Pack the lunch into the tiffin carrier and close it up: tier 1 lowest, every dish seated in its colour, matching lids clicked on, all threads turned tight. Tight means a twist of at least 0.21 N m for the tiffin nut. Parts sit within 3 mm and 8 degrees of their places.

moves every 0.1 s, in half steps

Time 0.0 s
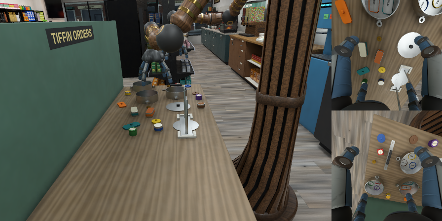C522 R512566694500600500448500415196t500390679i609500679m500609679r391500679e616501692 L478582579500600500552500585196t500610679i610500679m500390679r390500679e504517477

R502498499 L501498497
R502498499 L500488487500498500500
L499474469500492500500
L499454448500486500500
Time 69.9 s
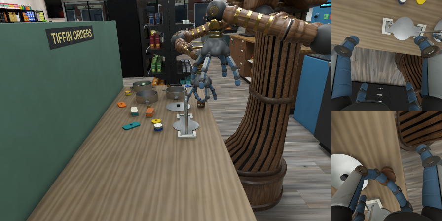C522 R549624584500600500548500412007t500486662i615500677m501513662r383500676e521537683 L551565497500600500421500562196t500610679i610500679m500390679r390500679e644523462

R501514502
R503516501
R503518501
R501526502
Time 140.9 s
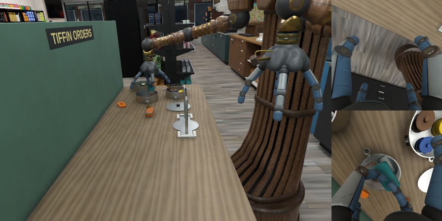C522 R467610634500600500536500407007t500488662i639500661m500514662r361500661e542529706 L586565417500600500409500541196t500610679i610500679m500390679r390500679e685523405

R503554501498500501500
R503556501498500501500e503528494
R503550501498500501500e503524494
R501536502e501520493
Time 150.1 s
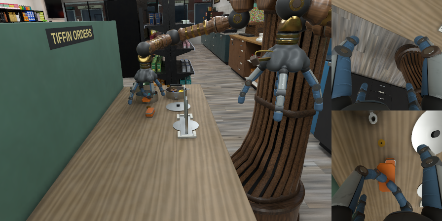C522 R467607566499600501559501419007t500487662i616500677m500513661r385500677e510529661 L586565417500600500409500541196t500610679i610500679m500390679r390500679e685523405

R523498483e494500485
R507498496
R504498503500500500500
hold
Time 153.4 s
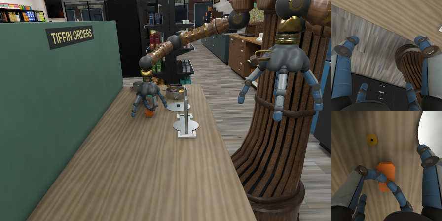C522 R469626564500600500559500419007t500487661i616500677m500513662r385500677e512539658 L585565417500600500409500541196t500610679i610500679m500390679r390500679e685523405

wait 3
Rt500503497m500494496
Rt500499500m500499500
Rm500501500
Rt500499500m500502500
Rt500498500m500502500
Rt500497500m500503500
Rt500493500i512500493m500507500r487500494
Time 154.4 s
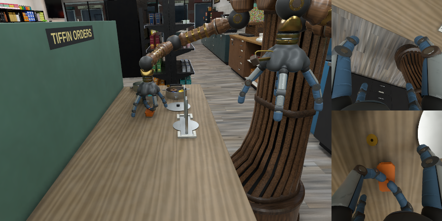C522 R469626564500600500558500419013t500484662i616500677m500516662r385500677e512539658 L586565417500600500409500541196t500610679i610500679m500390679r390500679e685523405

Rt500493501i517500491m500508501r483500491
Rt500494501i517500490m500505501r483500490
Rt500496501i516500489r484500489
Rt500498500i515500488r484500488
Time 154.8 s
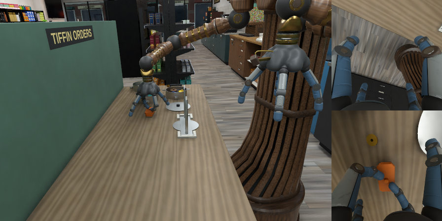C522 R469626564500600500558500419026t500477662i635500667m500522662r366500667e512539658 L586565417500600500409500541196t500610679i610500679m500390679r390500679e685523405

Rt500503499i508500494m500496498r492500494
Rt500507497i496500503m500491495r504500503
Rt500508496m500489493
Rt500499502i504500497m500503503r496500496
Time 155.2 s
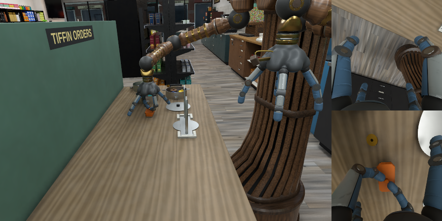C522 R469626564500600500558500419013t500482660i638500664m500515658r362500664e512539658 L586565417500600500409500541196t500610679i610500679m500390679r390500679e685523405

R501488502m500508505
R501470502
R501460502500506500500
R501460502500518500500
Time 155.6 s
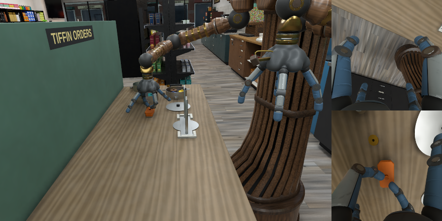C522 R469621564500600500557501418024t500479663i645500658m500522663r355500658e511537659 L586565417500600500409500541196t500610679i610500679m500390679r390500679e685523405

R501470502500532500500r499500500
R501482502500548500500e500504496
R501492502500562500500e502510495
R501494502499568498500e504512498
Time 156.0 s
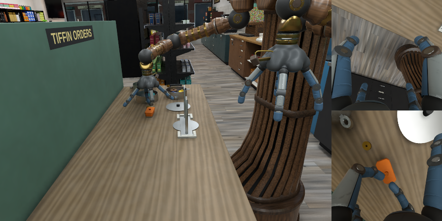C522 R469616564500600501525501403024t500479663i645500658m500522663r353500657e512537659 L586565417500600500409500541196t500610679i610500679m500390679r390500679e685523405

R501494502499562498500
R501494502500548500500
R503496501500530500500
R501498502500512500500
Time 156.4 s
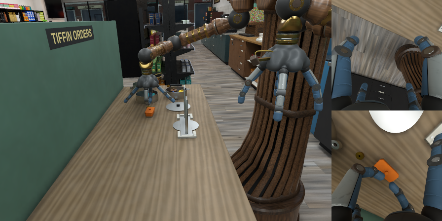C522 R469615564500600500490500401024t500479663i645500658m500522663r354500657e512540659 L586565417500600500409500541196t500610679i610500679m500390679r390500679e685523405

hold
hold
hold
R502516504
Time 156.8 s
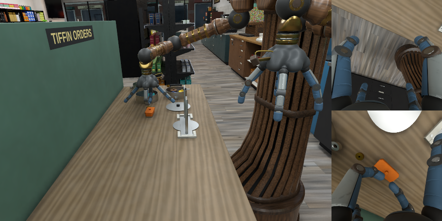C522 R469616564500600500487500401024t500479663i645500658m500522663r354500657e512540659 L586565417500600500409500541196t500610679i610500679m500390679r390500679e685523405

R502534504
R501538502498500501500
R501530502
R502524504
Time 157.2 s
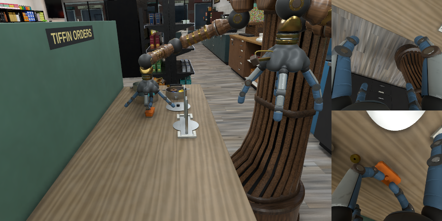C522 R469624564500600500487500401024t500479663i645500658m500522663r354500657e514544658 L586565417500600500409500541196t500610679i610500679m500390679r390500679e685523405

R502518504
R501508502
hold
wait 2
Rt500505500m500495500
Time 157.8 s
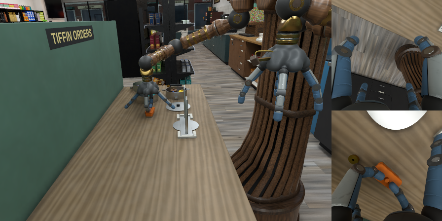C522 R469625564500600500487500401024t500479663i645500658m500522663r354500657e514545658 L586565417500600500409500541196t500610679i610500679m500390679r390500679e685523405

hold
Rt500505500m500495500
Rt500505500m500495500
Rt500505500m500495500
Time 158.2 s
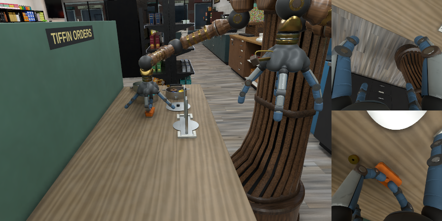C522 R469625564500600500487500401013t500485663i645500658m500517663r354500657e514545658 L586565417500600500409500541196t500610679i610500679m500390679r390500679e685523405

Rt500501500m500495500
Rt500501498m500498498
Rt500504496i498500501m500494494r503500502
Rt500508494i494500505m500490491r507500506
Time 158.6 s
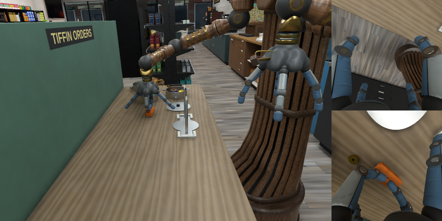C522 R469625564500600500487500401008t500486662i642500661m500514662r356500659e514545658 L586565417500600500409500541196t500610679i610500679m500390679r390500679e685523405

Ri491500507m500489492r508500506
Rt500507495i493500506r508500506
Ri495500504r508500506
Ri497500502r508500505
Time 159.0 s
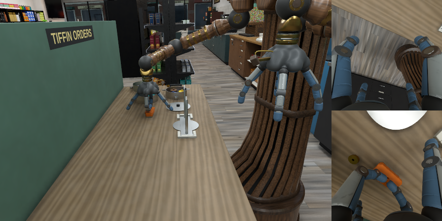C522 R469625564500600500487500401007t500487662i633500669m500514662r364500666e514545658 L586565417500600500409500541196t500610679i610500679m500390679r390500679e685523405

Rr508500505
Ri498500501r508500505
Rr508500505
Rr508500505
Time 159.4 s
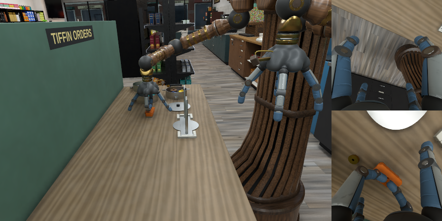C522 R469625564500600500487500401007t500487662i625500673m500514662r375500673e514545658 L586565417500600500409500541196t500610679i610500679m500390679r390500679e685523405

Rr509500504
hold
Rr505500502
hold
R501494502
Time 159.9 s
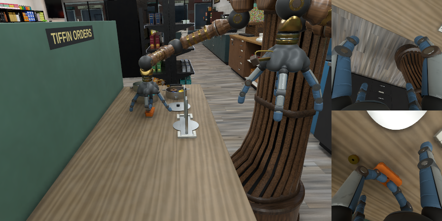C522 R469625564500600500487500401007t500487662i624500674m500514662r384500676e514545658 L586565417500600500409500541196t500610679i610500679m500390679r390500679e685523405

R501486502e495488498
R502476504
R502470504
R501466502
